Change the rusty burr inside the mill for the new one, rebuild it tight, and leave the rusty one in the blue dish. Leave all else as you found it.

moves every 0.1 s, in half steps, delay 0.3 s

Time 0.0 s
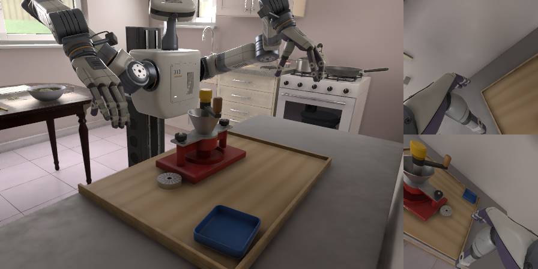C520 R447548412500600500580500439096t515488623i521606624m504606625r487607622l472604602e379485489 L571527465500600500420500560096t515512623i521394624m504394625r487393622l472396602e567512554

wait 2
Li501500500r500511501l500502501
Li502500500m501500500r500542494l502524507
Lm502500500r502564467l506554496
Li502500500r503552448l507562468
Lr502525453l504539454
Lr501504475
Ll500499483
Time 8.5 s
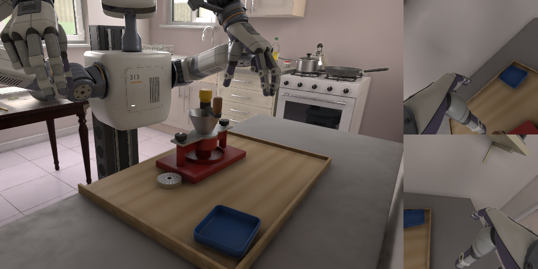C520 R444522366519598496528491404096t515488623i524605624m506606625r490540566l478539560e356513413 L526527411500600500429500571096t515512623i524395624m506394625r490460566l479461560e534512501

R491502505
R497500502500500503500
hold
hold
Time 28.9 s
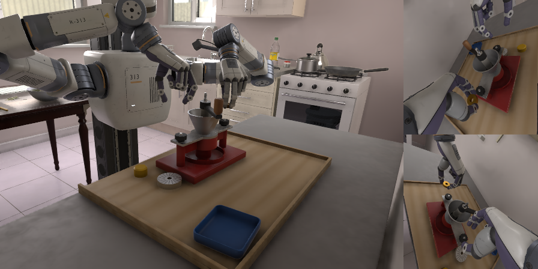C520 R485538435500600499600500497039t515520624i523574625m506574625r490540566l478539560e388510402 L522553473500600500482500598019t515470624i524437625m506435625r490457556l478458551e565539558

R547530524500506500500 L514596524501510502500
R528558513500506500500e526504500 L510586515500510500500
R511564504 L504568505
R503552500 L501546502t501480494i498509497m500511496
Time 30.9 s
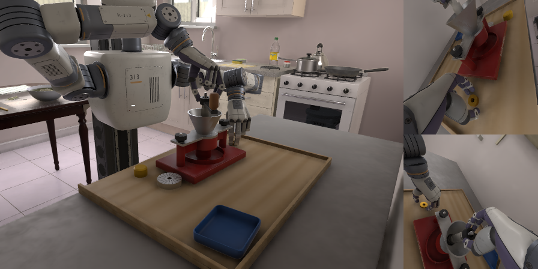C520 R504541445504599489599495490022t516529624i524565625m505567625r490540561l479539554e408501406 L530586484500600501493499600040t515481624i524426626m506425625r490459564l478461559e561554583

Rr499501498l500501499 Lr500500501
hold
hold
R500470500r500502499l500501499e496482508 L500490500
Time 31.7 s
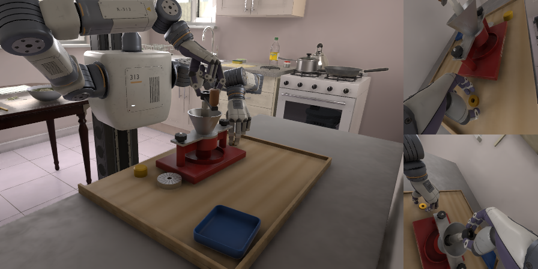C520 R504536444504599490599495490022t516529624i524565625m506567625r490542556l478541551e408499406 L530585484500600501493499600040t515481624i524426626m506425625r490460566l478460559e561553583

R431536432497496500500t501523492i498490497m499487495 L480394468500492500500t500501500i500499500m500501500r500500501
R426548429t502525491i498489497e403560480 L472392458500492500500i500499500e515446406
R428552432499496498500t501521493i498491498m500488495e402560489 L468396454500490500500
R429558433497496500500t501516495i499494498m501490496e404564495 L466400448500490500500
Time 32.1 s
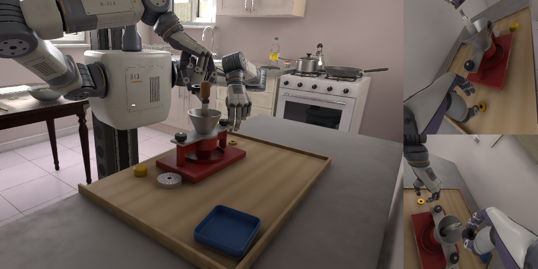C520 R496534437504599488600495492022t516529624i524565625m506567625r490543556l478541551e400501405 L528570482500600500488500599027t515473623i523432625m506431625r490460566l478460559e563549577

R432562437e410566500 L462404443500490500500
R435568437497498500500t500516495e412564508 L458408434500490500500
R439572439497496500500 L455414431502490499500
R440578443497496500500 L452422426502490499500
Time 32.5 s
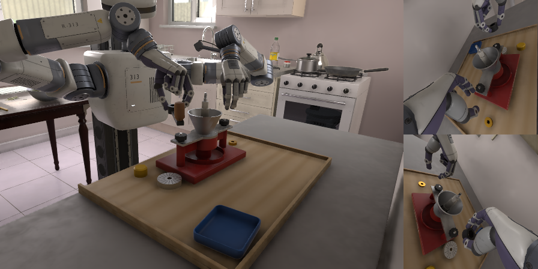C520 R482545423505599487600494495022t516529624i524565625m506567625r490543556l478541551e381513402 L522550472499600500482500598031t515476624i523430625m506430625r490460567l478460559e565538558

R445582447 L448434421500490500500
R451590454497498500500 L449462423498490501500
R460594463497496500500 L453492430497492500500
R472594474497496500500 L467532449499492498500
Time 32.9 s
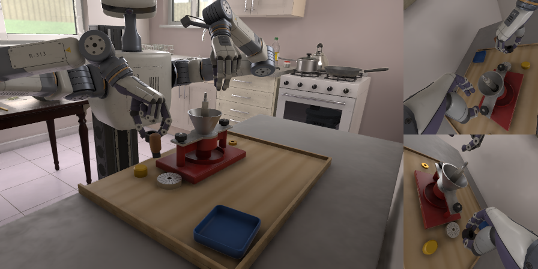C520 R470560412506599486600494497022t516529624i524565624m507567625r490543556l478541551e365526404 L513533458500600501475499597031t515476624i523430625m506430625r490460567l478460559e560524537

R484586482497496500500t501518494i499493498 L481562469499492498500r500500499
R494568492t501519493i499492498m499488495 L493582488500494500500
R499548498t501516495i499494498m499491496 L498580497e512540503
R501522502t500505499i499498500m500497499 L501564502e512530508
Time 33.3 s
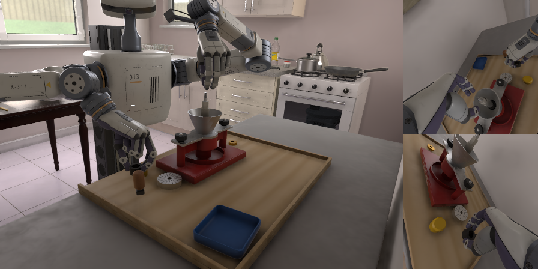C520 R462578404506599484600493499022t516529624i524565624m507567625r490543556l478541551e354535409 L504533445500600501469499595031t515476624i523430625m506430625r490460567l478460559e553518522

Rt500499500i500501500m501501500 L500544503t500496500i500506500m500505500
Rt500496500i500503500m501503500 L500524500t500490500i500512500m500511500
R500498500t500495500i500505500m500505500 L500510500t500490501
R500496500t500492500i500508500m500506500r500498503l500500503 Lt500492500i500506499m500505500
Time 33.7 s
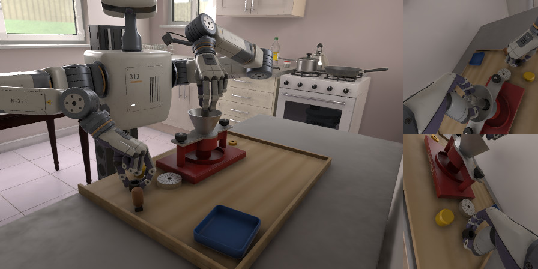C520 R462586404507598484600493500023t516529624i524566625m506568625r490543556l478541551e353538409 L504548445500600501467499594031t515476624i523430625m506430625r490460566l478460559e554525521

R500494500i500505500m500504500r500497504l500499503 Lt500497499m500501499
Rm500501500r500498507l501498506 Lt501487495i499506498m499506497r500500498l501500498
Rr500500504l500499504 Lt502477491i498511496m499512494r500500497
Ri500501501r500500503l500500503 L500496500t503475490i498513495m499513494l501500497
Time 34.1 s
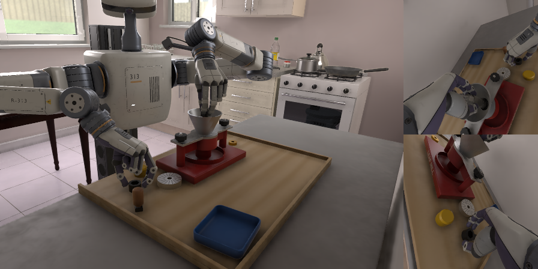C520 R462586404507598484600493500036t516522624i524572625m506574625r490542557l478541552e353538409 L504550445500600501467499595016t515470625i524439626m506438626r490460566l478460559e555527521

Rr500500502l500500502 L500490500t502478492i498513496m500513495r500500497
Rr500500502 L500480500t502479492i498512496r500500497l500500498
Rr500500502 L500476500l500500498
Rt499500501r500500502l501500501 L500480500r500500497l500500498
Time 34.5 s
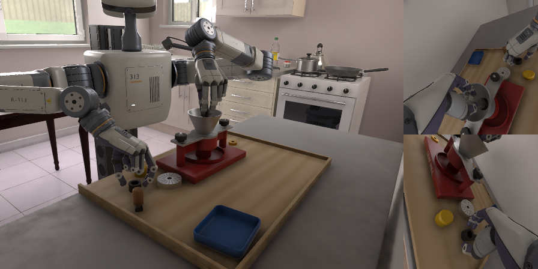C520 R462585404507598484600493500039t516519624i524574625m506574625r490541563l478540557e353538409 L504549445500600501467499595013t516468624i524440625m505439625r490460563l479460557e555527521

hold
Lr500499497l500499498
Rl500499501
hold
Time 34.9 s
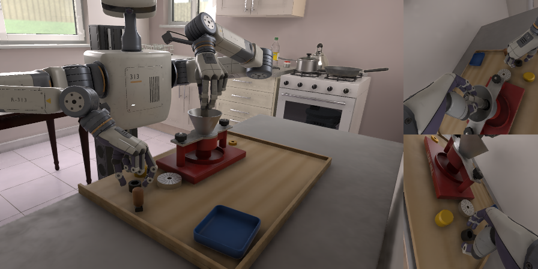C520 R462585404507598484600493500040t515519624i524574626m506574625r490541565l479540559e353538409 L504546445500600501467499595013t515468624i525441625m506439625r490460560l479460554e554525521

Lr499499498l500499498
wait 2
R500484500 L500466500t502480493i497511496m499511495r500498499
R500468500502502499500 L500430500
R501458502505514496500 L499400498
R504462505506528495500 L497394500t502481493m500510496
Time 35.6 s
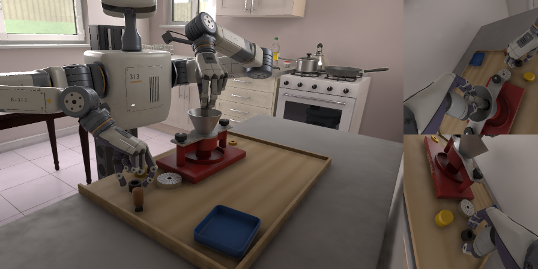C520 R462585404507598484600493500040t515519625i524574626m506574625r490541566l479539560e353538409 L504546445500600501467499595013t515468624i525441625m506439625r490459556l478458551e554525521

R509464508508536494500 L500392500t501484495i498509497m501508497
R515466509508538494500 L502400503t501486495i498508497e476440501
R518468514509540493500e523480487 L512424511t501484495i498509497e486446521
R520468515509540493500 L523458523t502481493i498510496m499510495e504462540
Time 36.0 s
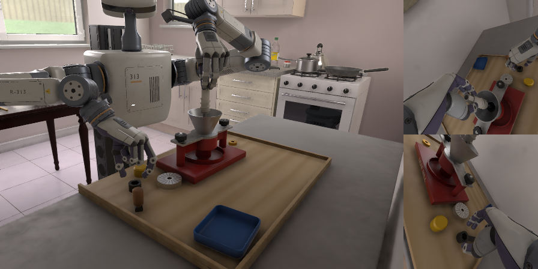C520 R462579404507599486599492491040t515519625i524574626m506574625r490541566l479539560e353537409 L504529444500600501467499595013t515468624i524441625m505439625r490457556l478458551e551516519

R519470518508538494500 L544504539t502479492i498511496m499511495e530500558
R522472518508538494500 L561542554e549534571
R523474520508538494500 L568572561
R523474520511538494500 L566582560
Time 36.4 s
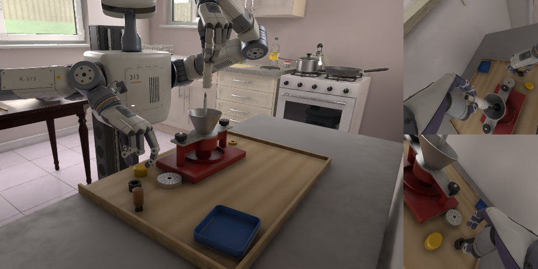C520 R465572407509599490593488465040t515519625i524574626m506574625r490541566l479539560e357533407 L505514446500600501468499595014t515469624i524441625m506439625r490457556l478458551e548506522

R522476518511538494500 L559588558499500498500
R522476518509538493500 L555592553
R523478520508538494500 L553596550
R525478521508540494500 L550600547
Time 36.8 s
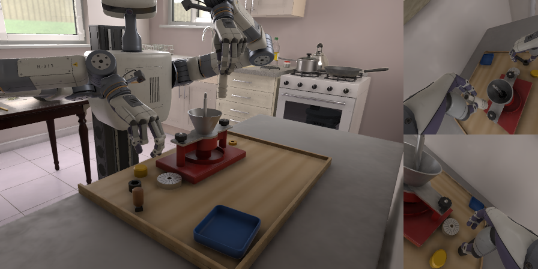C520 R470567411511599493580487441040t515519625i524574626m506574625r490541566l479539560e365528404 L518525458500600500467500595013t515468623i524441625m506439625r490457556l478458551e558515537

R525480521509540495500 L545602544
R525480521511538494500 L540604537
R525482521509538493500 L528602529
R526482523508538494500e571462500 L518594519
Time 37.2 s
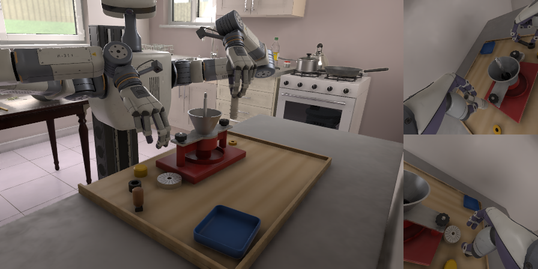C520 R474562415514599496561488422040t515519625i524574626m506574625r490541566l479539560e377522400 L528544468501600500467500595013t515468623i524441625m506439625r490457556l478458551e564530554

R526482523508538494500e572460504 L509574508
R526484523509538495500e569464507 L505550503t501485495i498508497m500508497
R526486523511538494500e569470509 L500524500t500495499i499503499m500503499
R527490524509538493500e568472512 Lt500501500i500499500m500499500
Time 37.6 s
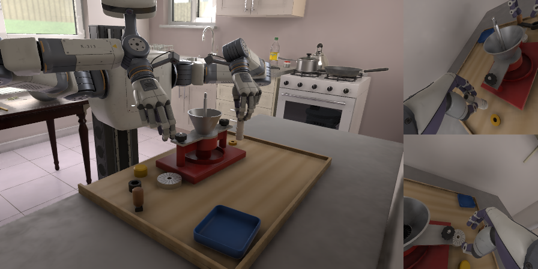C520 R479558419517598498538491408040t515519625i524574626m506574625r490541566l479539560e390516399 L534564474500600500467500595013t515468623i524441625m506439625r490457556l478458551e565541567

R526496523509538493500e564470516 Lt500503500i500497500m500497500
R523508520508536494500e556466519 Lt500504500i500495500m500495500
R514520512505524496500e537480514 L500496500t500508500i500489500m500491500r500502504l500501504
R507530505e518498504 L500492500t500506500r500501504l500501503
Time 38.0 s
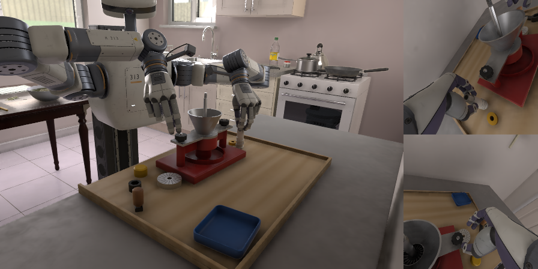C520 R485555424521598499513496401040t515519625i524574626m506574625r490541566l479539560e404509401 L535571474501600500467500595015t515470624i524440625m506439625r490457556l478458551e564544569

R500530500 L500480500t500503500i500495500m501496500r500502507l501502506
R499524498 L499470498l500500503
R500514500 L500456500r500500504l500500503
L499446498498500501500t500503500i499497500m500497500r500500502l500500502
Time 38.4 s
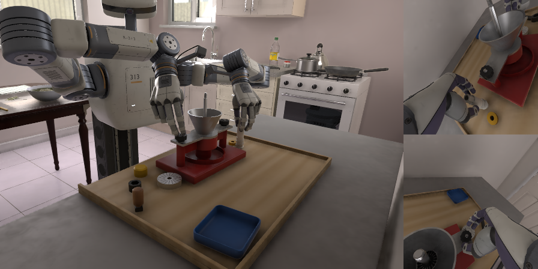C520 R488559427524597498495500400040t515519625i524574626m506574625r490541566l479539560e412506404 L535570474500600500467500595031t515477624i524430625m506430625r490459559l478459553e564544569

L486442488497506510500r500500502
L470446475496512518500
L451460460496516524500i500499500r500500502l501500501
L439476452496518524500
